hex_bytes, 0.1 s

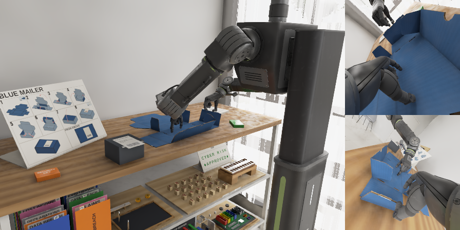R 216 414 1546, -24 96 -12, -84 -27 -48, 24, tips 13 13 90, 14 63 92, 5 37 63, -8 34 55, -18 33 50. L 31 474 1408, -1 100 0, -56 0 -83, 47, tips 12 1 104, 13 -81 104, 5 -37 63, -8 -34 55, -17 -33 50. Base. Camera 487, 1 27 96, 100 -2 0

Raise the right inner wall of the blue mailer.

8058087EE80080C808A808097E88118018187FF800800800800800800800800800800800800800800800991800800800800800800800800800800800800800800800800800800
